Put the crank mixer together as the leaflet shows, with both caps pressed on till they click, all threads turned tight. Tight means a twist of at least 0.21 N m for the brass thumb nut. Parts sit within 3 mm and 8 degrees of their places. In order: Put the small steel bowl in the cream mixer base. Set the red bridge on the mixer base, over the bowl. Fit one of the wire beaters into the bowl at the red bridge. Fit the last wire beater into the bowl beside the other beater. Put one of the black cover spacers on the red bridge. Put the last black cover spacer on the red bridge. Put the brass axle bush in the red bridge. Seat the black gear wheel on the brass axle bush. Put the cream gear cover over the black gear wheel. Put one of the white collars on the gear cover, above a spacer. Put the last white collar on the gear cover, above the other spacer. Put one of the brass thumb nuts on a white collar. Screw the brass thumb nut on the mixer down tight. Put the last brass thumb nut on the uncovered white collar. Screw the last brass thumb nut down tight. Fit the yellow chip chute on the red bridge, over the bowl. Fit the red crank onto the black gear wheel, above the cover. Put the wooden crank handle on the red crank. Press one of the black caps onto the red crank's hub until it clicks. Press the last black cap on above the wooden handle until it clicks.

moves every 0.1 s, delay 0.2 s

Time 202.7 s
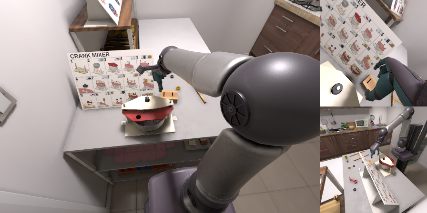C552 R498619378501600500468500595043t515507621i515585621m506543575r490540566l479539560e528531274

R526526539500492501500t501512494i501490496
R518528542500491501500t500503499i500499500m500500499
R512529544501491501500t500504499i500496499m501500500
R506529545501491501500m501500500
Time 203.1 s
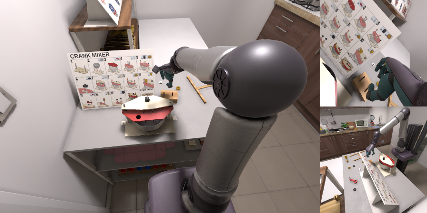C552 R508626388501600500460500592022t516521607i516573608m506543575r490540566l479539560e529533284

R502529545501491500500i500496499m500500501
R499529545501491500500t500501500i500498500m499500500
R496529545501490500500t500502499i500497499
R492530544500490501500t501507498i501493498m500500497r500500497l500500498
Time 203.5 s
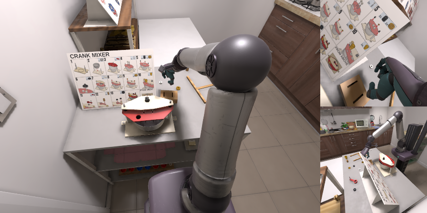C552 R510635402501600500451500587019t516523606i517570607m507543575r490540566l479539560e532539301

R490530543500489501500t500501500i500498500m500500499r499500500l500501500
R485530538500489501500i500502501m500500501r500500501l500500501
R482528533501489501500t500497501m500500502l500500501
R482523524501491501500
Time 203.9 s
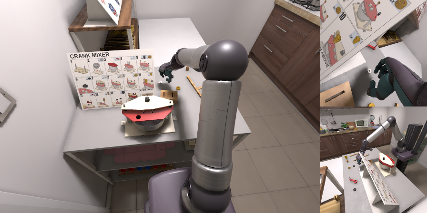C552 R507645416500600500441500581013t517527605i518566607m506543573r490540565l479539559e534548316

R485517516501493501500
R491510509
hold
hold
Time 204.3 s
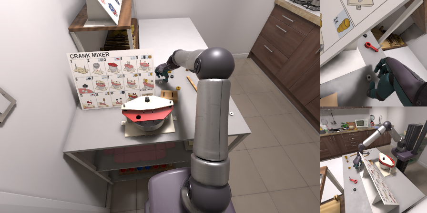C552 R502652423500600500434500575017t517525606i517569607m506543574r490540566l479539560e535558327

hold
hold
R501509500500500499500
R501518501
R501523501
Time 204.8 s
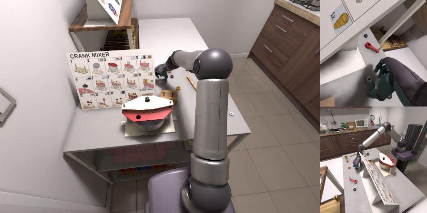C552 R502653424499600501433499574017t517524606i517569607m506543574r490540566l479539560e535560328

R501522500
R501515499
R501508499500500500500
hold
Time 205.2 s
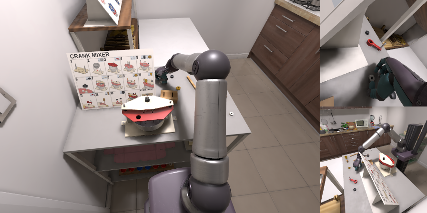C552 R502659425500600500433500574017t517524606i517569607m506543574r490540566l479539560e535563331

hold
hold
Rt501505500i500495500
hold
hold
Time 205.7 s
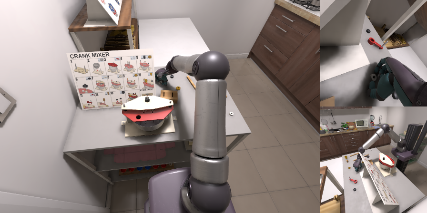C552 R502661425500600500433500574017t517525606i517569607m506543574r490540566l479539560e535564332

Ri500495500
Rt500501500i501495500
Rt500497500
Ri500495500
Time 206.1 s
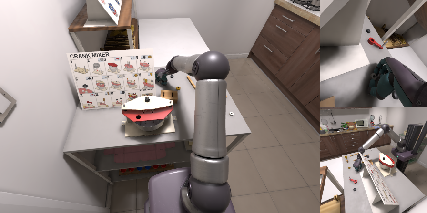C552 R502661425500600500433500574009t518530606i518563608m506543574r490540566l479539560e535564332

Rt500501499i500499499m500500499r500500499
Rt500506499i500497498m500500497r500500497l500500498
Rl501500497
Ri500496499m500500497r500500497
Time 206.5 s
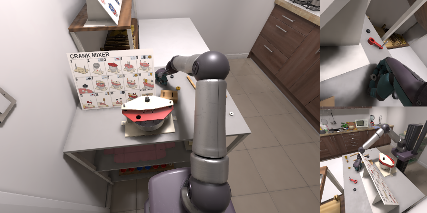C552 R502661425500600500433500574009t518528606i518560607m506543574r490540566l479539559e535564332

Ri501496499m500500497r500500497l501501497
Rt501504499i501495499m500500497r500500497
Ri501495498m500500497r500500497l500500498
Rm500500497r500500497l500500498
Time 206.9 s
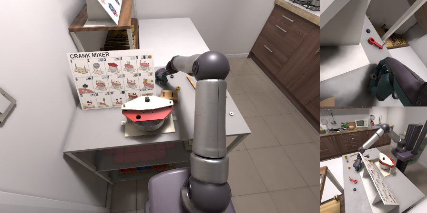C552 R502661425500600500433500574006t517531606i518560608m506543570r490540562l479540556e535564332

hold
Rt500503498m500500497r500501497l500501498
R502494498
R503484496500499500500e497492494
R509471490500498500500m500501498r499501499l500501499
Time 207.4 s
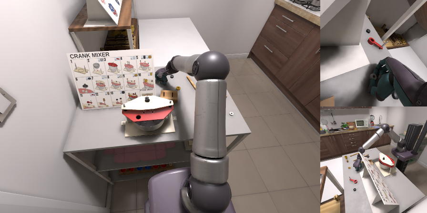C552 R502661425500600500433500574006t518531607i518561608m506543566r491540558l479540553e535564332

R518460480500496500500
R527455469500494500500
R533454460500492500500m500501499r500502499l500500499
R532457452500490500500
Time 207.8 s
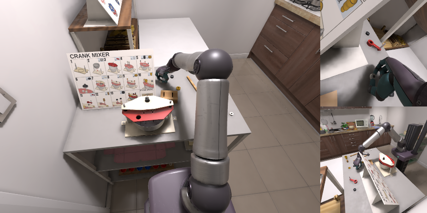C552 R504654422501600500432500573006t518531606i518561608m506544564r490541557l478541552e536559328

R526459447499489500500
R516460443499488500500
R503462440499488500500
R489464440499487500500
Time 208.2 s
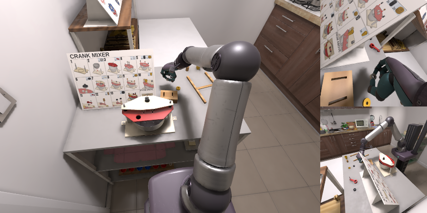C552 R513641409501600501425500566007t518531606i518561608m506545563r490543556l478541551e542548315

R475468441499487500500
R463471445499487500500
R454474450500487500500
R448476454500487500500
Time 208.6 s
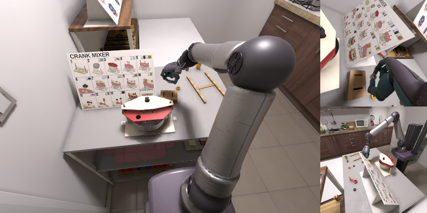C552 R511629392501600501417500556007t518531606i518561608m506545563r490543556l478541551e542539300

R446477456500487500500
R444478457499487500500
R444479457499487500500
R444482457499487501500
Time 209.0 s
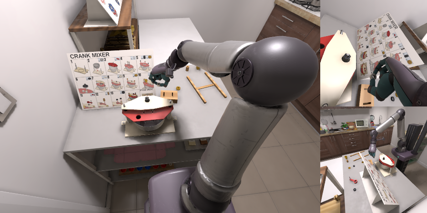C552 R496622377501600501410500544007t518532606i518561608m506545563r490543556l478541551e538534289

R445486455500488501500
R446491454500488501500
R447497453500488500500
R453501457500489500500
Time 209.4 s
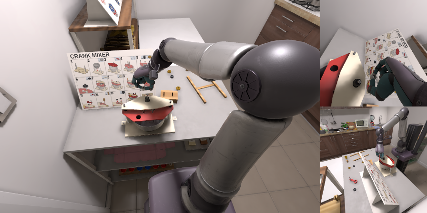C552 R478616365500600500405500531007t518532606i518561608m506545563r490543556l478541551e534532282

R463504465500491500500
R475503476
R487502486
hold
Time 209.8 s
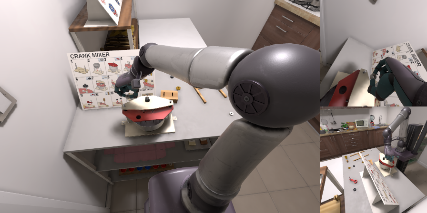C552 R463616352501600500402501520007t518532606i518561608m506545563r490543556l478541551e532532279

hold
R500499498
hold
hold
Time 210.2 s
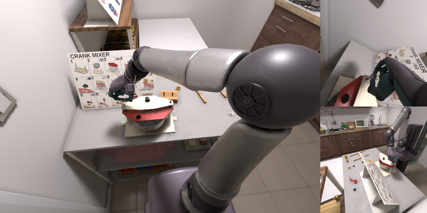C552 R459616349500600500402500518007t518532606i518561608m506545563r490543556l478541551e532531279

R501500499
R501503500
R501505500
R501507500
R501507499
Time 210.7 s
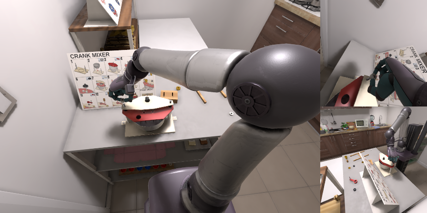C552 R459617349500600500402500518007t518532606i518561608m506545563r490543556l478541551e532532279

R501507499
R501507499
R501507499
R501507499
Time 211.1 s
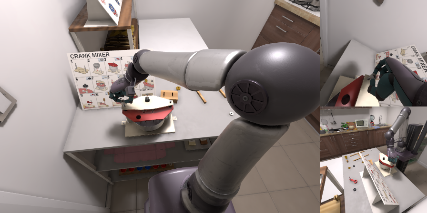C552 R459619349500600500402500518007t518532606i518561608m506545563r490543556l478541551e532532280

R501507499
R501507500
R501507500
R501507499
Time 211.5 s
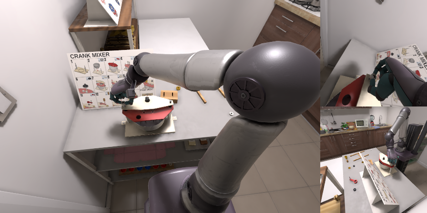C552 R459622349500600500402500518007t518532606i518561608m506545563r490543556l478541551e532532282

R501507499
R501507499
R501507499
R501506499t499501499i500497499
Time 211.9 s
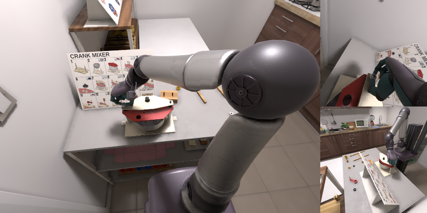C552 R458624349500600500402500518007t518531606i518561608m506545563r490543556l478541551e532532283

Rt500501500i500499500
Rt500498500i500502500
Rt500495501i500504500
Rt500494500i500507499m500499503r500499502l500499501
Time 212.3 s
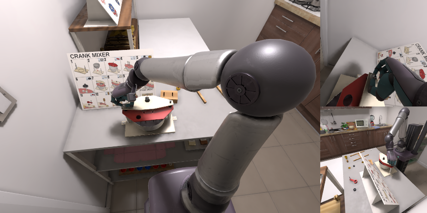C552 R458626349500600500402500518007t518531607i518561608m506545563r490543556l478541551e532533284

Rt499495500m500499506r500497503l501497503
Rt499499499i499503499r500498506l501498505
Rm500500506r500499504
Ri499499500m500500506r500500503
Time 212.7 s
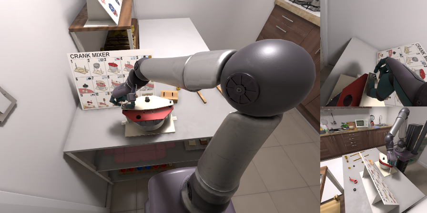C552 R458626349500600500402500518016t517525607i518568608m506544567r490541558l478539553e532533284

Rr500500502l500501503
Rr500500502l500500504
Rm500500501r500500502l500500503
Rr500500502
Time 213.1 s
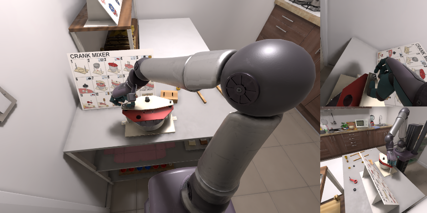C552 R458626349500600500402500518015t517526606i517567607m506544573r490540562l479539557e532533284

Rr500500502
Rm500500501r500500502
R502495499
R504487500
R513479502t500498500i500502500
R528475506
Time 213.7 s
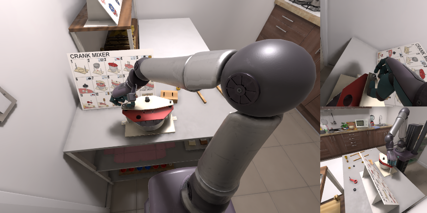C552 R459626349500600500402500518015t517526606i517567608m506544574r490540566l478539559e532533284

R546476510500501500500
R560479513500502500500
R569484515
R574489515500502500500
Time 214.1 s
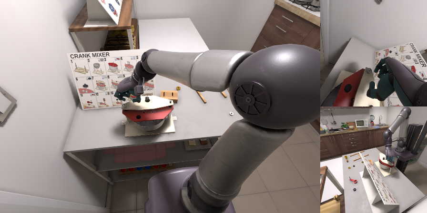C552 R467619351500600501402500518017t517524606i517569608m506544574r490540566l478539559e533531279

R576495514499502500500
R577501513499502500500
R577507512500502500500
R576513510500502500500
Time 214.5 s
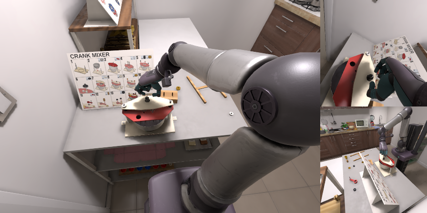C552 R490616355500600500402500520018t517524606i517569608m506544574r490540566l478539559e534531273

R575517509500502500500
R575521507500502500500
R574524506500502500500
R574526504500502500500
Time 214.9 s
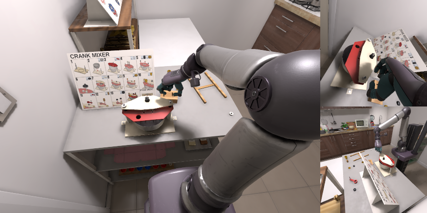C552 R513620358500600500403500523018t517524606i517569608m506544574r490540566l478539559e537531275

R573527503500502500500
R573528502500502499500
R573528501500502499500
R573529500499502499500
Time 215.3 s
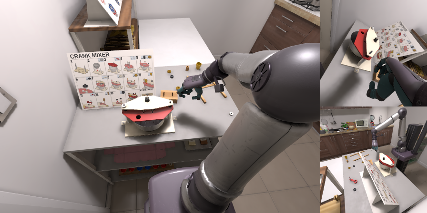C552 R536628360499600501403499525018t517524606i517569608m506544574r490540566l478539559e542533282

R572529500500502500500
R572529500500502500500
R572529500500502500500
R573529500
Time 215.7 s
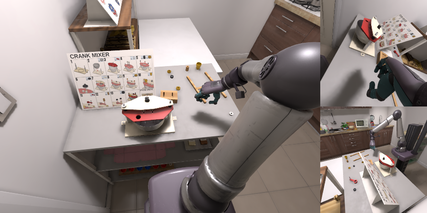C552 R558637360499600500404499527018t517524606i517569608m506544574r490540566l478539559e551536289

R572529500500502500500
R571530500500502499500
R563528500500502499500e534528520
R551523499
